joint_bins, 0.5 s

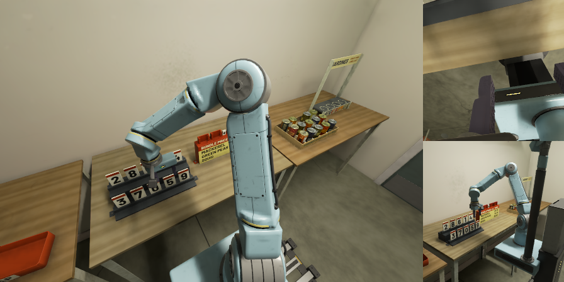R joints 26 31 64 118 -49 63 37, 433 152 1012, -5 0 -100, 1 -100 0, 56. Torso joints 524. Base. Camera 14 146 1520, 67 -35 -66, -46 -89 0

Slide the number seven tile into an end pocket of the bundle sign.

57 169 93 68 105 148 144 198 128 128 128 128
